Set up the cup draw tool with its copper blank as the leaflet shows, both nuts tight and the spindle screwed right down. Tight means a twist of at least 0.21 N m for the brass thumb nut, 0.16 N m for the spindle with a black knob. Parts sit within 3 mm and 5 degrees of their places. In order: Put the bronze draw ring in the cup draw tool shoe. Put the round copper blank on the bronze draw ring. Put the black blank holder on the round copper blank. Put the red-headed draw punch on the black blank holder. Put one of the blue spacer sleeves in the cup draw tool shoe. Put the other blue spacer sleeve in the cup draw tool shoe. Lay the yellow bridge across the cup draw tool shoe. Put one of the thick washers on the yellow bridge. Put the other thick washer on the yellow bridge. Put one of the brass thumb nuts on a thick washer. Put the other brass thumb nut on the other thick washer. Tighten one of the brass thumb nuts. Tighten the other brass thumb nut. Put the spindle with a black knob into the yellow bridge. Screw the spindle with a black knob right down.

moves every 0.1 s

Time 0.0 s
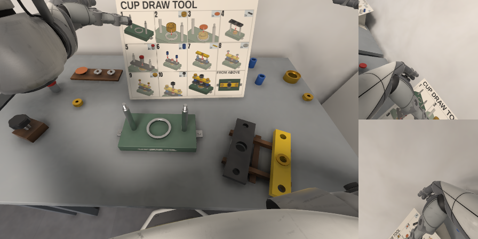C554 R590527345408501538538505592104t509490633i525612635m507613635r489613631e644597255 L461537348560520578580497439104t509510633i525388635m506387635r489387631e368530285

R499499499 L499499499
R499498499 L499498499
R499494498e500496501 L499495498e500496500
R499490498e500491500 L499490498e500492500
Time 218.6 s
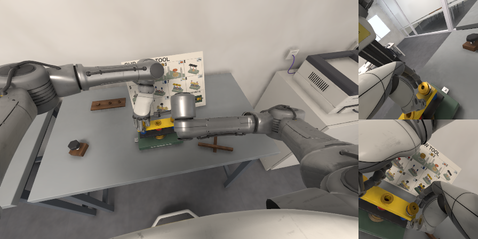C554 R498644354500600500490500599036t514524634i526576636m507577635r489543572e588606320 L461644347500600500510500599036t514475634i526423635m507423635r489457572e409566315

R490498501500469500500 L483498498500444500500e457501481
R495498499500471501500 L492498498500443499500e458501479
R500498498500481501500 L498499498500443499500e457500475
L500498498500443499500i501499500
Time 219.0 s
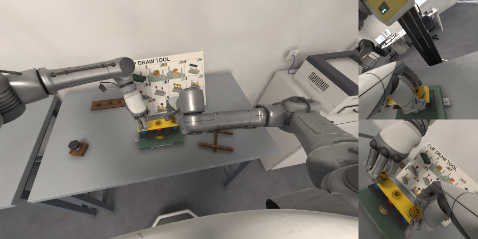C554 R496643354500600500454500589036t514524634i526576636m507577635r489543572e597599322 L458644347499600500435499576036t514475634i525424635m507423636r489457572e392565306

L500498499501443499500
L499499499501444499500e462493470
L499499499501449498500
L499499499501455498500
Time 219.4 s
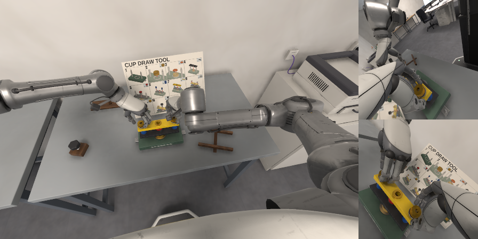C554 R496643354500600500453500588036t514524634i526576636m507577635r489543572e597599322 L457644347498600500401498516037t514475634i526423635m507422636r489457572e376562294

L500499498501464498500i499501500m500502499e484491485
L501499498501480498500i499502500
Lm500502499
Li499503500
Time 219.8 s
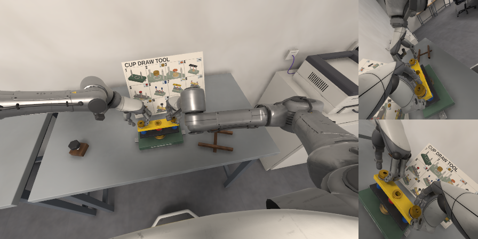C554 R496643355500600500453500588036t514524634i526576636m507577635r489543572e597599322 L457644347500600500403500475037t514475634i526422636m507423635r489457572e371560290

hold
R500495499 L500495499t500503500i499499499m500498500
R500486499 L500485499t499506500i500495499m500493500
R504477500501500500500 L497477498501498500500t499509500i500491499m500489500
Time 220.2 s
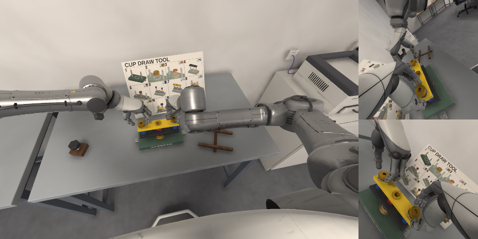C554 R496641354500600500453500588036t514524634i526576636m507577635r489543572e597598322 L457641347500600500403500475042t514478634i525421635m507421635r489457572e371558289

R514475504503499500500 L491477496503494500500t499508500i500491500
R527479509504499499500 L485483494505490499500
R540488514506498499500e537480489 L479494492506486499500i500498501
R548495517508498499500e544481481 L475502492507484498500
